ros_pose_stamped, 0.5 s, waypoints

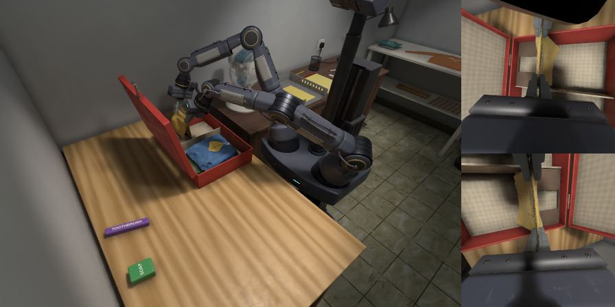R 441 -526 143, 37 6 -93, 93 0 38, 3. L 440 -421 146, 32 -47 -82, -93 1 -37, 4. Base. Camera 888 473 802, -47 -59 -66, -79 61 2
right_pose: {position: {x: 0.4411, y: -0.5263, z: 0.1431}, orientation: {x: 0.689, y: 0.698, z: 0.154, w: 0.116}}
right_gripper: {position: 0.0033}
left_pose: {position: {x: 0.4398, y: -0.4210, z: 0.1458}, orientation: {x: 0.639, y: -0.709, z: 0.297, w: 0.039}}
left_gripper: {position: 0.0039}
base: {forward: 0.0000, left: 0.0000, turn_left: 0.000}

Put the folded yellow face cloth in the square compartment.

right_pose: {position: {x: 0.3598, y: -0.5262, z: 0.0775}, orientation: {x: 0.702, y: 0.704, z: 0.091, w: 0.053}}
right_gripper: {position: 0.0000}
left_pose: {position: {x: 0.3585, y: -0.4198, z: 0.0805}, orientation: {x: 0.663, y: -0.702, z: 0.239, w: 0.101}}
left_gripper: {position: 0.0052}
base: {forward: 0.0000, left: 0.0001, turn_left: 0.000}
